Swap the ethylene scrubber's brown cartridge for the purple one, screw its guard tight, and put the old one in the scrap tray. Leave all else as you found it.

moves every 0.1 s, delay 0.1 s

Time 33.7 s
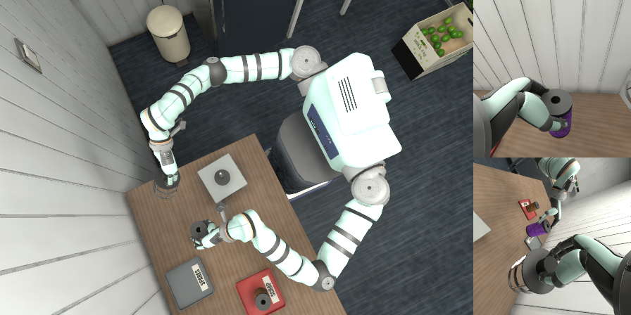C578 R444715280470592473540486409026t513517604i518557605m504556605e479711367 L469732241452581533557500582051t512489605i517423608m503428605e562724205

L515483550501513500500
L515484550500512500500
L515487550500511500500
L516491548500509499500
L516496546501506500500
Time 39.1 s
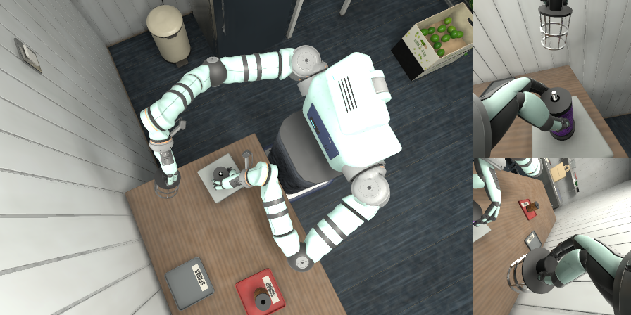C578 R444715280470592473540486409026t513518604i516557605m504556606e479711367 L484757286463583542576501565054t514490605i517422607m504426606e550735217

L505490497t500508500i500497499m500494500
L509481492t499517499i500493498m500490499
L513473487t499515500i500493498m500491500
R504498501t501528491m500491497 L515468484i500492498
R512497502502498498500 L515466482
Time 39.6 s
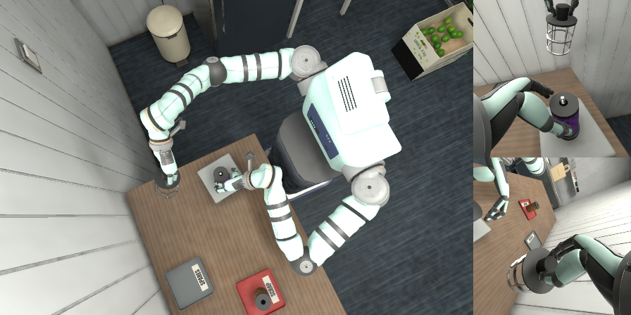C578 R444715280470592473540486409026t513518604i516557605m504556606e479711367 L487750283463583542576502565075t513504604i517417606m504417605e552730214

R523497503505496496500 L514468478
R535497505508494493500 L510474470501501500500t500499500i500498499
R544496506510493491500 L507480461
R548495506511492490500t501527492i501483495 L504485456501502501500
R549496506512491489500 L502489454501502501500i500498499
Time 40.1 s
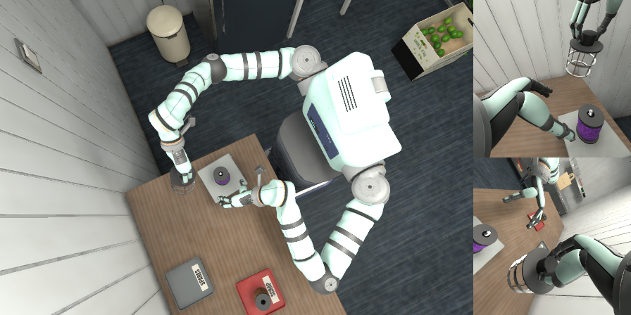C578 R458715283481596481546492411026t513518604i516557605m503556606e479709368 L493735268464583543577501564080t513506604i517414605m504414606e565720203

R547498506511492489500 L501491456501502501500i501499499
R542499507510493491500t502526492i499484495 L501491460501502501500i501500500
R529504506507495493500t503525492i499485495 L500493470501502500500e520504494
R516508504504497496500t503524493i499486496m500492497 L500495481
R507506502502498498500t504523493 L500498492i500498499
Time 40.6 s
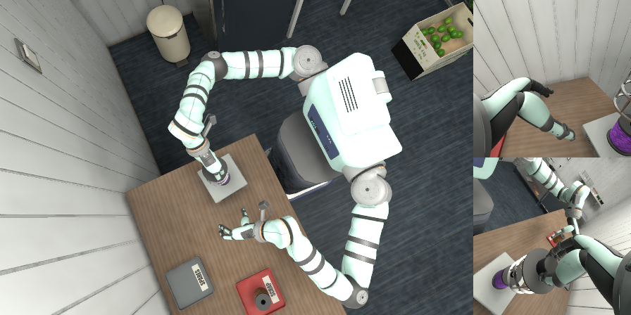C578 R482715286498600498556499417026t511518604i518557605m504557606e480705368 L494730245465581547580500560078t513506604i518417606m504414606e583721196

hold
Rt504522494 L501498501
R501498502
Rt503523493
hold
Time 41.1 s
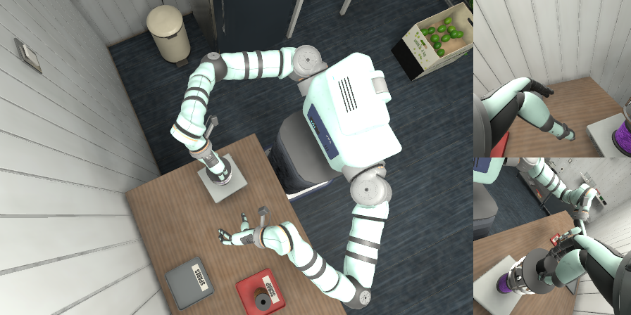C578 R483717286500600500558500418026t513518605i519557605m503557606e480706368 L494730242465581547580500560077t513506604i518418606m504414606e585721195

L500499502
Rt503526492i498484495m501491497
R501498502t503528491i498482494m501490496 L500498502
R501498502
hold
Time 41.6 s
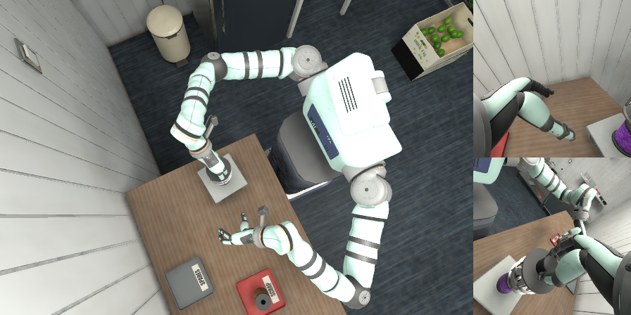C578 R483717286500600500558500418026t513518604i518557605m504557606e480706368 L493730243465581547580500560077t513506604i518418606m504414606e584721195

hold
R501506501502500500500t503526491i499483494m500491496 L501499501
R500515500504500500500
R500521500
R501524500
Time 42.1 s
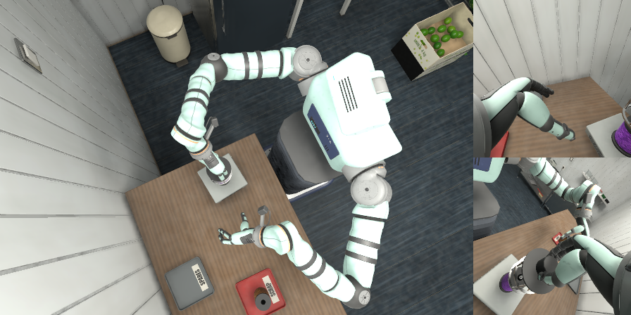C578 R483721286500600503558502418026t513518604i518557605m503556605e480707367 L493730243465581547580500560077t513506604i518418606m504414606e584721195

R502525501t503529490i499482494
R501525502t503530490m501491497
R501525502
R501524501t502529490
R501518501t502527491i500482494
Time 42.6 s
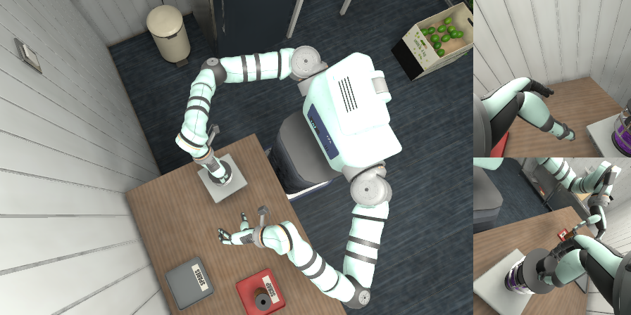C578 R483736286500600503558503419026t513518604i517557605m503556605e479717369 L493730243465581547580500560077t513506604i518418606m504414606e584721195

R501512501
R501505501t502525492i500484495m500492497
hold
Rt502524493
hold
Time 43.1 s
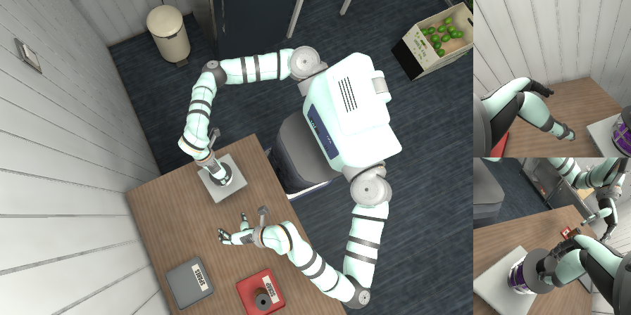C578 R483742286500600503558503419026t513518604i517558605m503556605e479721370 L493730243465581547580500560077t513506604i518418606m504414606e584721195

Rt501524493i500485495
R501500501501501500500
R501502501502501500500
R500503501
R501504501
R501505502t503525492i499485495
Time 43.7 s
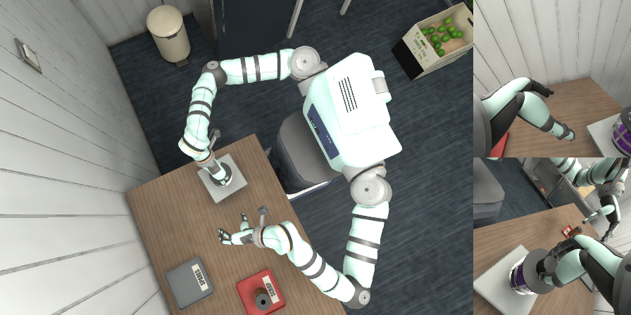C578 R483744286500600505557504418026t512518604i518557605m503556605e479721369 L493730243465581547580500560077t513506604i518418606m504414606e584721195

R501505502500501500500
R501503501500508500500
R500501501500515500500t503526491i499483494
R500500501500517500500t503528491m501491497
R500500501499517500500t503528490i499482494
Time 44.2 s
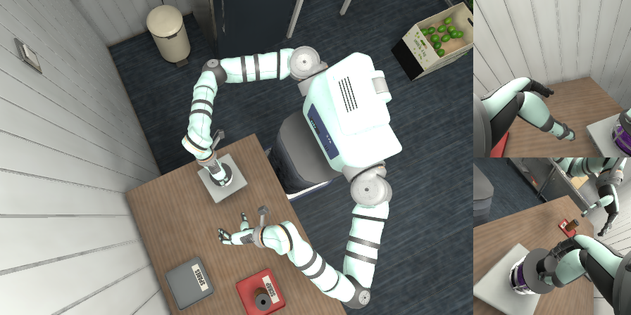C578 R483746286501600505544504410026t513518604i518558605m503556605e479722372 L493730243465581547580500560077t513506604i518418606m504414606e584721195

R500500501499511500500
hold
Rt503528491
hold
Rt502521494i499486496m500493498
R500499502497500501500t501507499i500495499m500498499
R500497504494500502500t500499500i500501500m500501500
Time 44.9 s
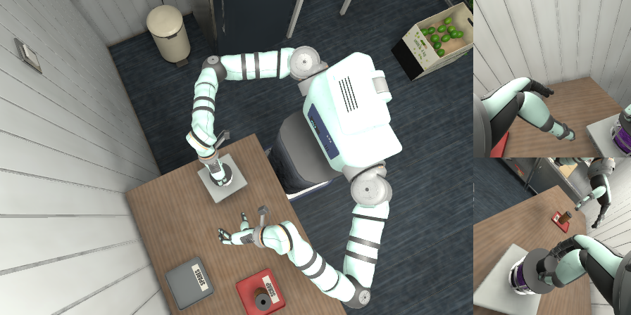C578 R483746286502600504532504405026t512518604i518557605m503556605e479722375 L493730243465581547580500560077t513506604i518418606m504414606e584722195

R499497504493500501500t500499500i500501500m500501500
R499497503494500499500t500498500i500501500m500501500
R496497501494500498500t500497500i500501500m500501500
R493499499493500498500t500495500i500504500m500506500
R492500499494500498500t500491500i499511499m500511499
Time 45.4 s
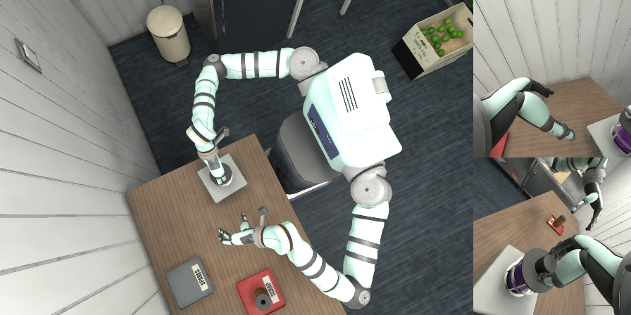C578 R482745286502600493532493406032t512516604i518561606m503559606e479726379 L493730243465581547580500560077t513506604i518418606m504414606e584721195

R495502500t500492500i499512499m500511499
R503503503498499500500i500507500
R512503506499499500500
R521503505t501497500
R526503501500499499500t502498500
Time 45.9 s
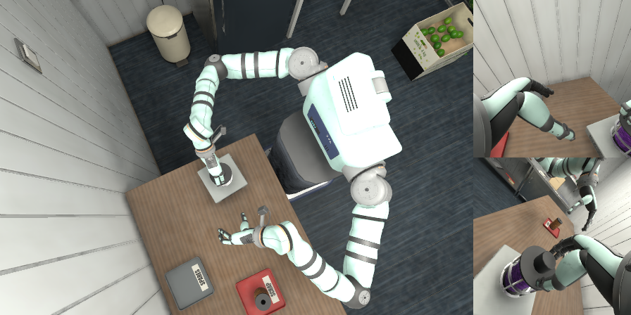C578 R482746287504599487533487406051t511508604i518572605m503571605e480729381 L493730243465581547580500560077t513506604i518418606m504414606e584721195

R525503493499498499500t503499500
R520503484499498500500t504499501
R512504477500498500500
R504504474t502502501
R493504476499499499500t499504501
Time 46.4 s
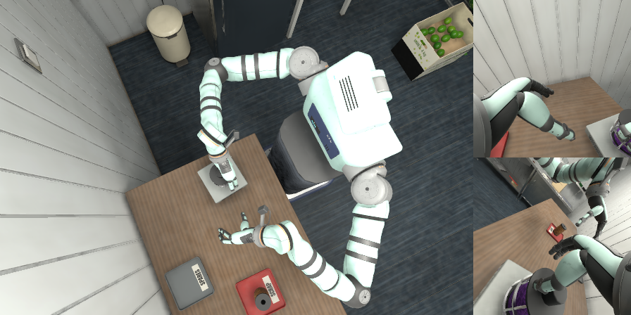C578 R492746281504599488535488407056t515503604i518572605m503571605e480729375 L493730243465581546580500560077t513506604i518418606m504414606e584722195

R483504481498498500500t497506500
R476504490498498500500t495504500
R472504499t493502500
R473503511499498500500t492498500
R479503521t493496500
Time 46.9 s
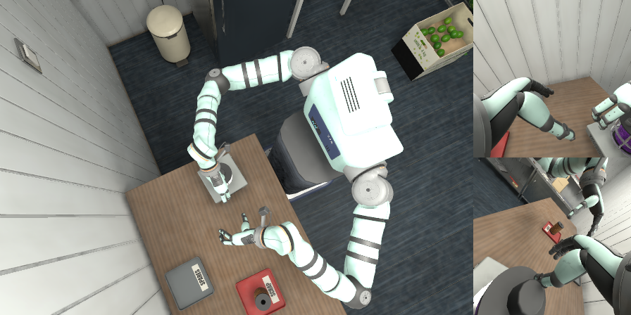C578 R484746272505599488537488408047t516512605i518572605m503571605e480728366 L494730242464581547580500560077t513506604i518418606m504414606e584722195

R489503526499498500500t495493500
R499503528499498500500t496491500
R509503525499498500500t498490500
R517503521t499489500
R523503513500498500500t501489499
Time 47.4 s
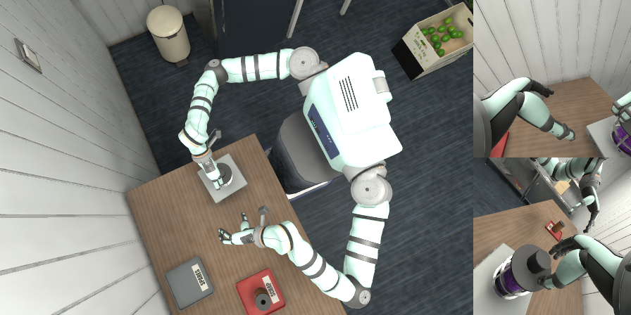C578 R480746284505599488540487410046t509513604i518572605m503571605e480729377 L494730243465581547580500560077t513506604i518418606m504414606e584722195

R526503505500498499500t502488499
R525503494500498499500t504489500
R521503485t506490500
R513503479500499499500t508495501
R504503475499498499500t509500501
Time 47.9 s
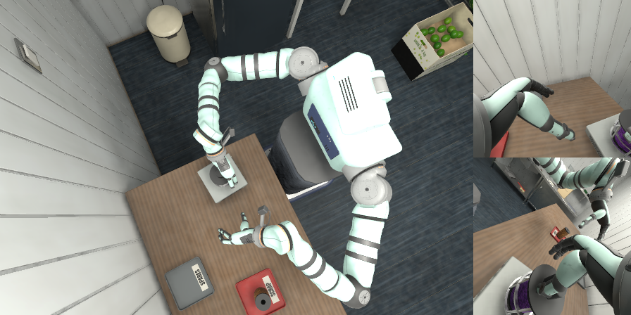C578 R492746284505599488543487411059t507500603i518572605m503571605e480730377 L493730243465581546580500560077t513506604i518418606m504414606e584722195

R493504476t506504501
R484503480499498499500t500507501
R476504489t496509501
R471504499499498500500t492505500
R471504512t491500499
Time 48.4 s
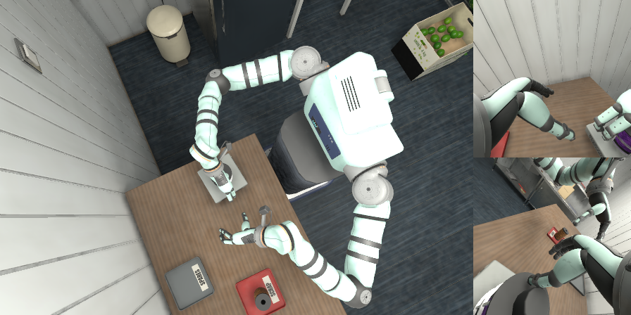C578 R488746272506599489545488412051t524508605i518572605m503571605e481728365 L494730243464581546580500560077t513506604i518418606m504414606e584722195

R477503522498498499500t490496499
R489503528498498500500t491495499
R500502528499498500500t491493500
R510503525500498500500t492491500
R517503520500498500500t495490500
